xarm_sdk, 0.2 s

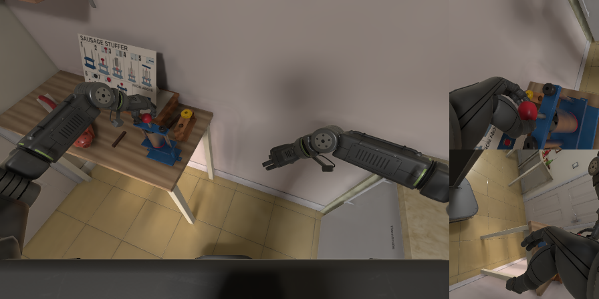R 448 -182 194, 37 2 -93, -31 95 -10, 60, tips 13 3 104, 20 75 106, 5 76 105, -9 34 55, -18 33 50. L 600 283 258, 14 11 -98, -64 77 -1, 29, tips 11 -18 104, 20 -59 105, 4 -60 104, -8 -36 47, -19 -35 43. Base. Head 0 57. Camera 120 -1 791, 54 0 -84, 0 -100 0
right.set_servo_cartesian([448.3, -181.8, 194.2, -174.0, 21.1, -159.9])
right.set_gripper_position(633)
right.move_thumb(12.6, 3.0, 104.5)
right.move_index(20.0, 75.4, 105.7)
right.move_middle(5.3, 75.9, 105.3)
right.move_ring(-8.6, 34.2, 55.2)
right.move_little(-17.7, 33.2, 49.8)
left.set_servo_cartesian([600.0, 282.7, 257.5, -179.7, 10.4, -140.4])
left.set_gripper_position(305)
left.move_thumb(10.9, -17.9, 103.8)
left.move_index(20.0, -59.0, 105.0)
left.move_middle(4.3, -59.9, 104.4)
left.move_ring(-8.2, -35.7, 46.7)
left.move_little(-18.6, -35.3, 43.1)
base.move(0.0, 0.0, 0.0)
head.move(0.0, 57.2)

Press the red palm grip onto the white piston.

right.set_servo_cartesian([449.6, -181.5, 193.7, -173.9, 21.0, -159.8])
right.move_thumb(12.6, 3.1, 104.5)
right.move_index(20.0, 74.7, 105.7)
right.move_middle(5.2, 76.7, 105.3)
right.move_ring(-8.7, 34.2, 54.5)
right.move_little(-17.9, 33.2, 49.6)
left.set_servo_cartesian([599.6, 283.3, 243.2, -180.3, 10.4, -140.6])
left.set_gripper_position(146)
left.move_thumb(15.4, -51.3, 90.2)
left.move_index(17.9, -41.9, 100.0)
left.move_middle(4.4, -42.1, 97.6)
left.move_little(-17.8, -34.4, 43.0)
base.move(0.0, -0.2, 0.0)
